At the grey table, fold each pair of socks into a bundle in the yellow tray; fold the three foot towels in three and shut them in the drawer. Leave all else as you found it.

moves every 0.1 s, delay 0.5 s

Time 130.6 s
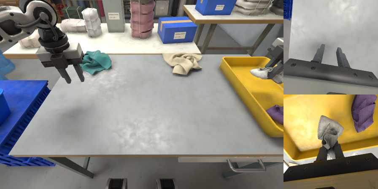C548 R628582348499600500500500400020e617530276 L439577336500600500598500519036e389534285 E500549

R500522500
R499512500
hold
hold
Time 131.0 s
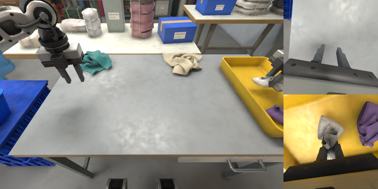C548 R636597348500600500500500400020e614536279 L439577336500600500598500519036e389534285 E500549

hold
hold
R501500500500500500521
R501499501500501500540
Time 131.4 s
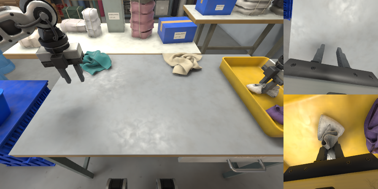C548 R636603348500600500500500400020e614538280 L439577336500600500598500519036e389534285 E500549

R500498501500501500540
R500495500500500500540
R500488498
R499480498
R497474496
R496471495
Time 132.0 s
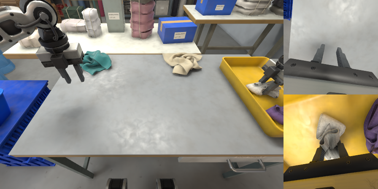C548 R636603348500600500500500400050e614538280 L439577336500600500598500519036e389534285 E500549

R496470494
R496471494
R497477495
R498484497
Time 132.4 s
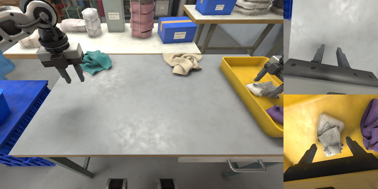C548 R636596347500600500500500400090e616535277 L439577336500600500598500519036e389534285 E500549

R499492499
hold
R500500500
hold
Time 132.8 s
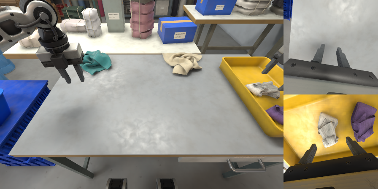C548 R634583345500600501500501400090e618531274 L439577336500600500598500519036e389534285 E500549

hold
B499500492
B498500478
R502500499 B497500462
L501500500 B496500449
R501500499 L501500500 B495500439
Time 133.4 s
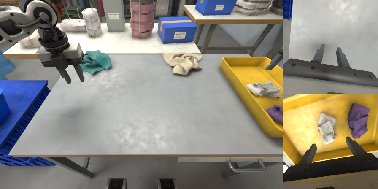C548 R634580344500600500500500400090e619530274 L439577336500600500598500519036e389534285 E500549

L501500500 B495500433
R501500499 B495501430
R500501499 B495501432
B495500438
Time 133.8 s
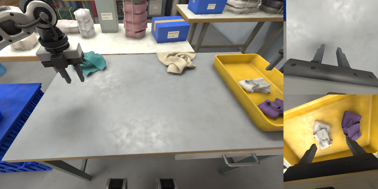C548 R634580344500600500500500400090e620530271 L439578336500600500598500519036e391534287 E500549

B496500448
R499500501 B497500460
B498500474
L499500500 B498500489
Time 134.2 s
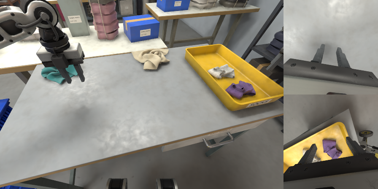C548 R634580344500600500500500400090e620530270 L439578336500600499598500519036e391534287 E500549

R499500502 B492500499
B480500501
B465500500
B453500499
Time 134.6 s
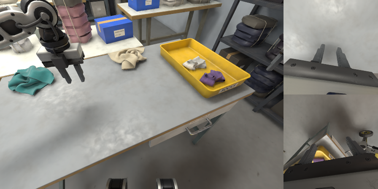C548 R634580344500600500500500400090e619530273 L439578336500600499598500519036e389534285 E500549

B445500499
R500499499 B441500500
B441500500
B445500499
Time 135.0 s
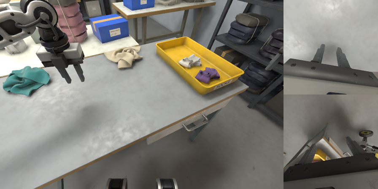C548 R634580344500600500500500400090e618530271 L439578336500600499598500519036e389534282 E500549

B453500499
B465500500
B479500500
L499501501 B492500500
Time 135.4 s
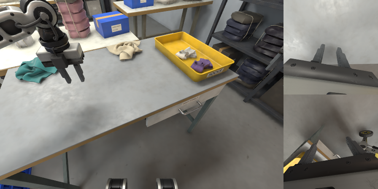C548 R634580344500600500500500400090e619530273 L439578336500600500598500519036e389534285 E500549

hold
hold
hold
hold
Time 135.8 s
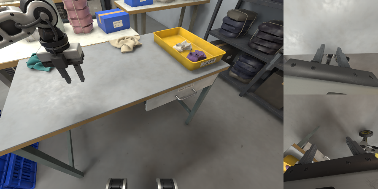C548 R634580344500600501500501400090e619530273 L439577336500600500598500519036e389534285 E500549

R499501500501500500497
R491504502503498501500
R481508504506496502495
R471512506510495503500
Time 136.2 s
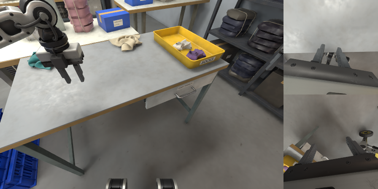C548 R634580344500600500500500400090e619530273 L439578336500600500598500519036e389534285 E500549

R465515506512494504496
R462515506513494505500
R462515506513494505497
R462515506513493505500
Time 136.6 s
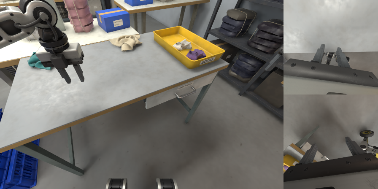C548 R631581345499600503502503400084e620531271 L439578336500600500598500519036e389534285 E500549

R462515507513493505496
R463516506513493505500
R465518506513494504496
R467519506514494504500
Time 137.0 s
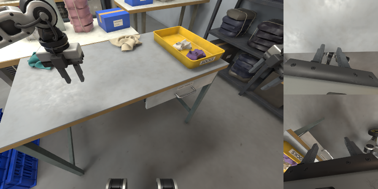C548 R616587347492597521510522403077e624534263 L439577336500600500598500519036e389534285 E500549

R468521506514494504496
R471524506514495503500
R472527506514495502497
R473529505514495502500
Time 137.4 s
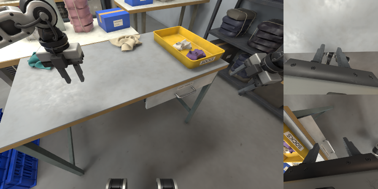C548 R599595350483591539517541411069e625537259 L439577336500600500598500519036e389534285 E500549

R473530505514496503496
R474531505515496503500
R475530505514495502500
R479525503511496502500
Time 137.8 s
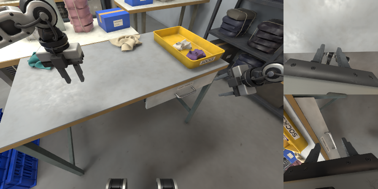C548 R586604353475580555522560423062e625541259 L439577336500600500598500519036e389534285 E500549

R485517502508498501500
R493509501505499500500
hold
hold
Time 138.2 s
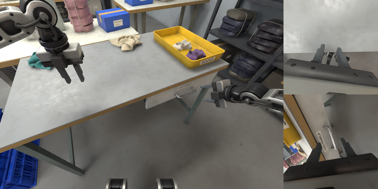C548 R575616355469567567524574437058e623548260 L439577336500600500598500519036e389534285 E500549

hold
hold
hold
R500500501
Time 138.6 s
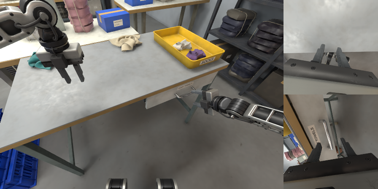C548 R568624356465557574525582448058e619560259 L439577336500600500598500519036e389534285 E500549

hold
R500500501
hold
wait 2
R495501505500500500482
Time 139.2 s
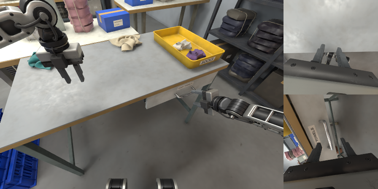C548 R568624356465557574525582448058e619560259 L439577336500600500598500519036e389534285 E500549

R489504510500500500477
R489507512
R492508513500500500497
R493509513
R494510512
R496507507
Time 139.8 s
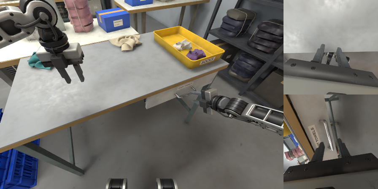C548 R566625359465557574525582448035e617561261 L439577336500600500598500519036e389534285 E500549

hold
hold
hold
R501500500500500500468
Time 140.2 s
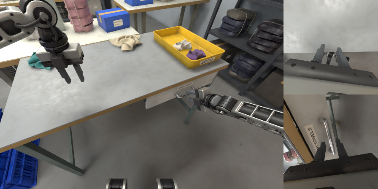C548 R563629364465557574525582448032e612564267 L439577336500600500598500519036e389534285 E500549

hold
hold
R500500500
hold
hold
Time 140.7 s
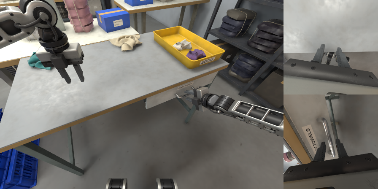C548 R563630365465557574525582448032e612565267 L439577336500600500598500519036e389534285 E500549

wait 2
R501500497
R504500492
R507500485
R509500480499500501500
R510500477
R511500476
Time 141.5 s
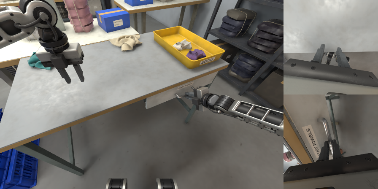C548 R563629365465557574525582449012e612565267 L439578336500600500598500519036e389534285 E500549

R511500477
R510500478
R510500478
R510500477
